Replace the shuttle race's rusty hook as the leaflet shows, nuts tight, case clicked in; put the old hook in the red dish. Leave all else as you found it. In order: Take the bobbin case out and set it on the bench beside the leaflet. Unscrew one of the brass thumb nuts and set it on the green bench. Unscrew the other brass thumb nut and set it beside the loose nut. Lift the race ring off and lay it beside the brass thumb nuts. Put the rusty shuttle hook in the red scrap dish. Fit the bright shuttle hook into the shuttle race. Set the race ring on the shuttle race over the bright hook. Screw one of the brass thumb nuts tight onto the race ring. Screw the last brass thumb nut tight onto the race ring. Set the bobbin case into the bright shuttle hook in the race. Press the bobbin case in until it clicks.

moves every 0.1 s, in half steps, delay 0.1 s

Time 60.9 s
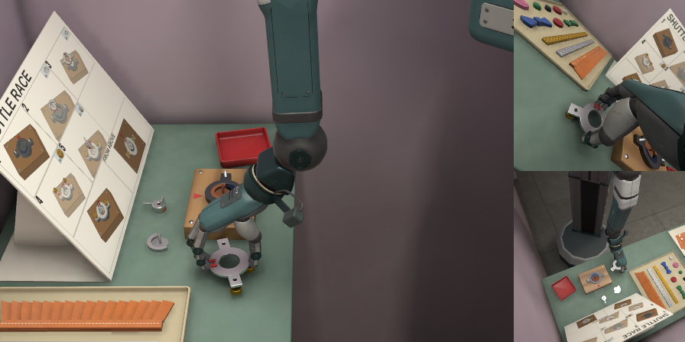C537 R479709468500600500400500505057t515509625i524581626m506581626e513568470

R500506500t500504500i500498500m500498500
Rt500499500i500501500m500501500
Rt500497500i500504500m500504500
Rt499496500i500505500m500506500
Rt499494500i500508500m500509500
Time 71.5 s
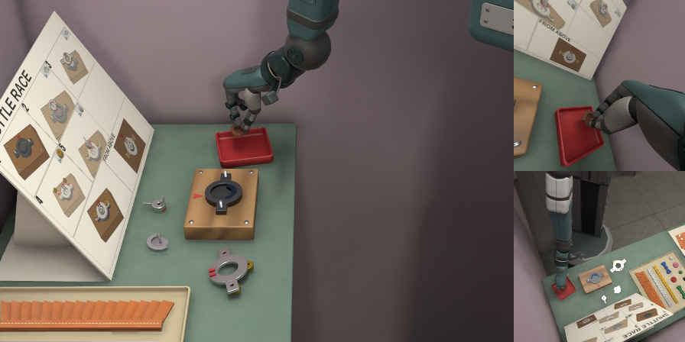C537 R482699550490599508422487561000t515538624i516554625m506544572e530565518

R503542502
R503540502501502503500
R502530501
R500520500500500500500
R500512500
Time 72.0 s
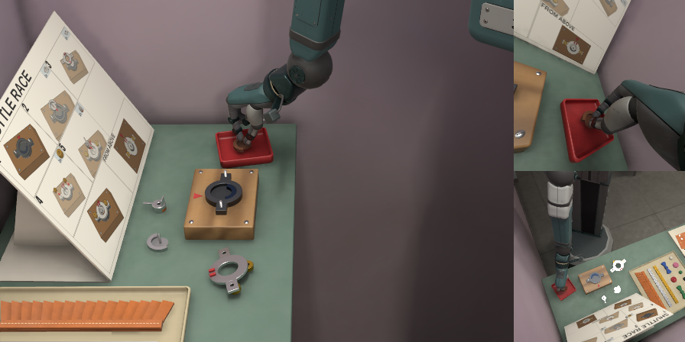C537 R483707551489599509422486561000t515538624i516554625m506544572e531575517

Rt500501500i500499500
Rt500499500i500501500
Rt500496500i500503500
Rt500494500i499506500
Ri499506500m500500501
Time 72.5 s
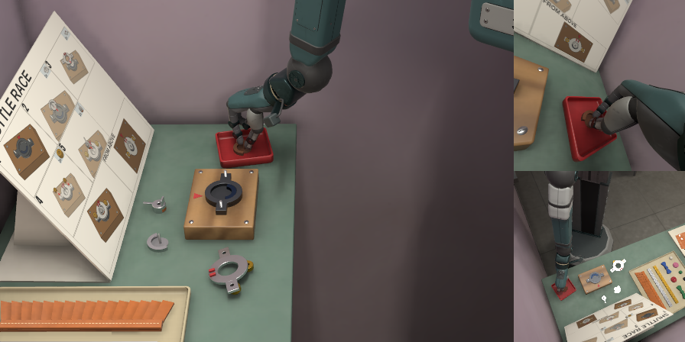C537 R483709551489599509422486561000t515536625i516556625m506544572e531575517

Rt500497500m500500502
hold
hold
Rm500500501
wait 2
R500492500
R500480500
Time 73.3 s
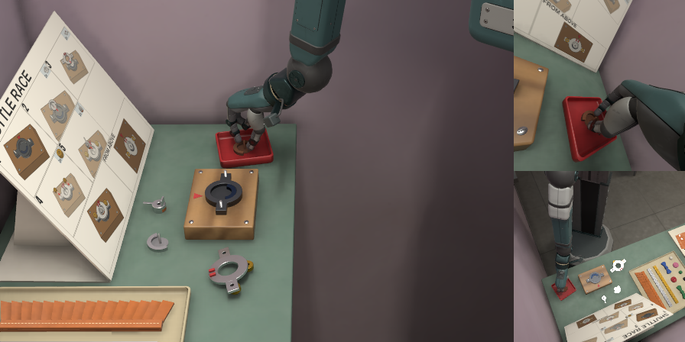C537 R483708551489599509422486561006t515532625i515561625m506544574e531575517

R500462500
R501448498t500502500i500499500
R497442493502498501500
R494444487502496504500t500501500
R486460473505494508500
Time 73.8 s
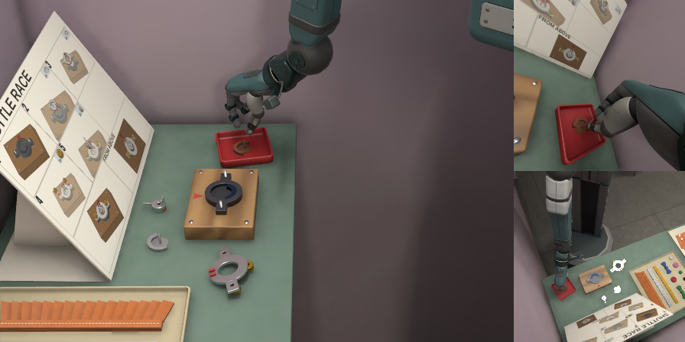C537 R482697550488599509422485560004t515533625i515560625m506544574e529562518

R478478459505492510500
R470494442509486512500
R464500429511484513500
R456502418507482511500
R452500410504480509500
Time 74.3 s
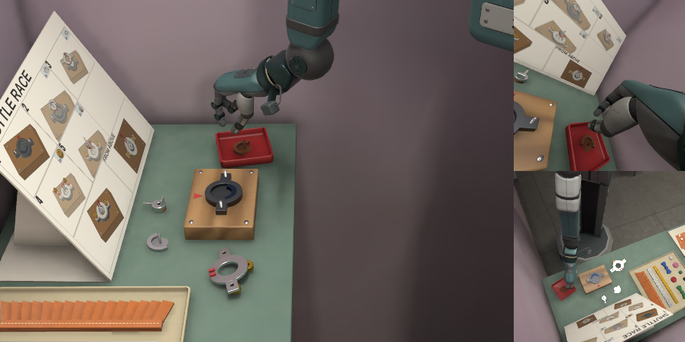C537 R475692536477596514418473550004t515533625i516560625m506544574e524563509

R448500405503478507500
R446502404501478503500
R446500404498478499500
R446498407497478493500
R449498411496480488500
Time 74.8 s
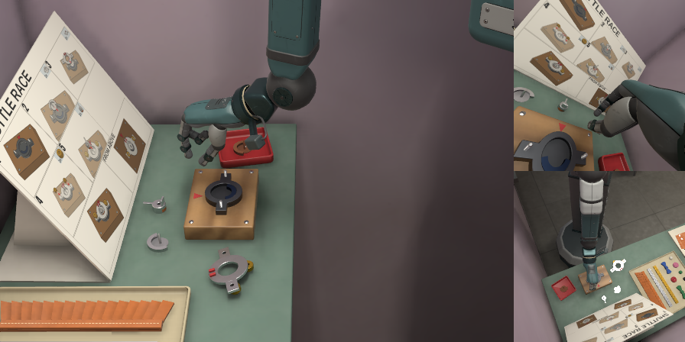C537 R461693513473596510410471533004t515533625i516560625m506544574e517563494

R452500417495482485500
R460500431495486485500
R468500445497488486500
R477508460497492489500
R483518474498496492500
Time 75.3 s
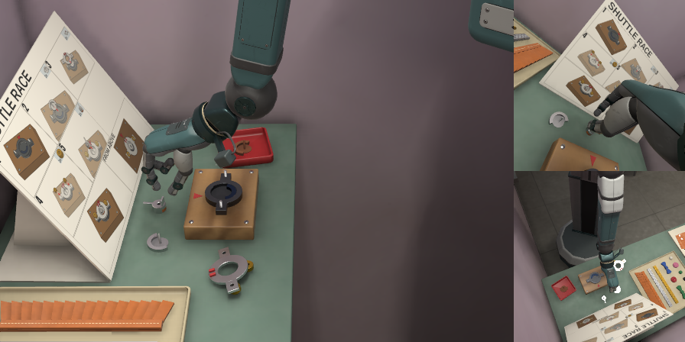C537 R451693495484599504404483521004t515533625i516560625m506544574e514562484

R490520485498498496500
R497516493
R501512498
R500508500
hold
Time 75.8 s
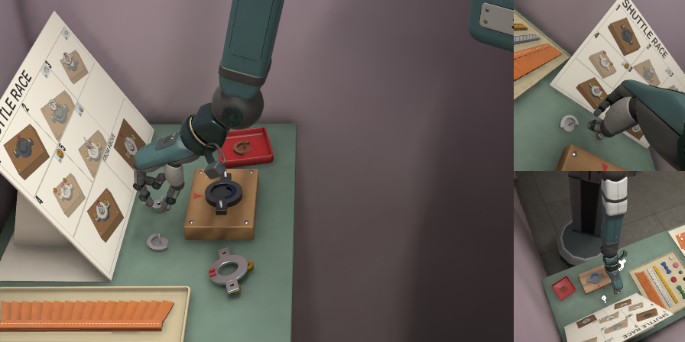C537 R450697492486599503403486520004t515533625i516560625m506544574e514566483

hold
hold
Rt504502500i500503501m500500501
Rt528514496i498526501m499502517
Rt546531484i500554493m497527545
Rt545546468i505568479m496579544
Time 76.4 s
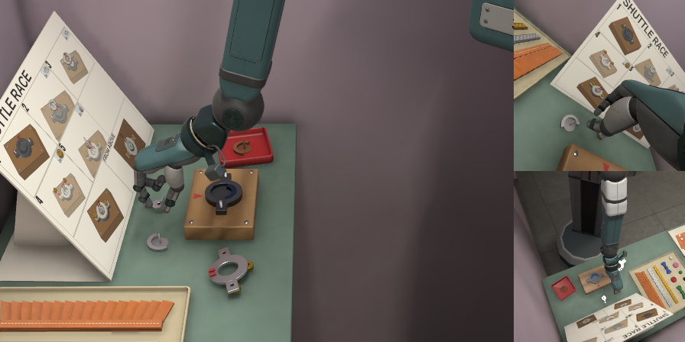C537 R450698492486599503403486520005t531539624i514574627m506544584e514566483

Rt521553457i508554475m496606509
Rt497545461i509530480m500583484
Rt490527476i508512490m502539478
Rt496510490i504500500m503508493
Rt498494505i496481515m501479514
